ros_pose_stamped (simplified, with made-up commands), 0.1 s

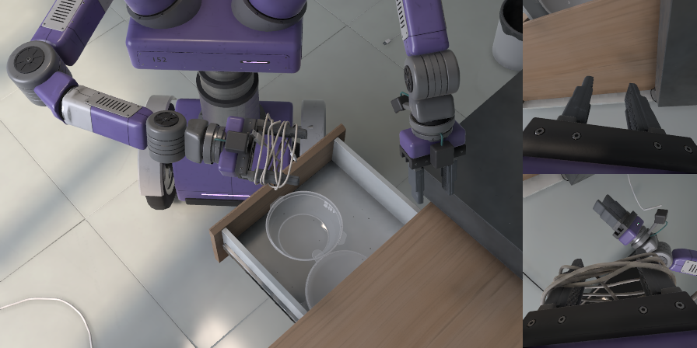R 507 188 406, 14 99 0, -94 13 30, 70. L 528 422 346, 40 15 -91, -34 94 0, 45. Camera 1111 191 1410, -49 -5 -87, -6 100 -3
right_pose: {position: {x: 0.5073, y: 0.1877, z: 0.4056}, orientation: {x: -0.376, y: 0.597, z: 0.540, w: 0.459}}
right_gripper: {position: 0.0697}
left_pose: {position: {x: 0.5283, y: 0.4225, z: 0.3463}, orientation: {x: -0.168, y: 0.962, z: 0.040, w: 0.214}}
left_gripper: {position: 0.0452}

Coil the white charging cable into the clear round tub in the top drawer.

right_pose: {position: {x: 0.5073, y: 0.1876, z: 0.3826}, orientation: {x: -0.376, y: 0.597, z: 0.540, w: 0.459}}
right_gripper: {position: 0.0727}
left_pose: {position: {x: 0.5287, y: 0.4234, z: 0.3233}, orientation: {x: -0.168, y: 0.962, z: 0.040, w: 0.213}}
